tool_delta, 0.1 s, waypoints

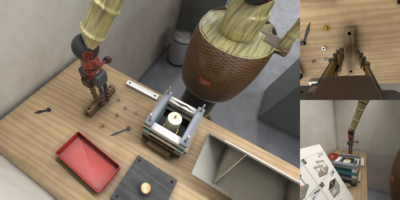R -164 652 430, 0 100 1, -86 0 51, 44. Base. Camera 695, 7 83 55, 100 -8 0

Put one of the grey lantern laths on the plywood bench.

R498491437500500500500 B500500500
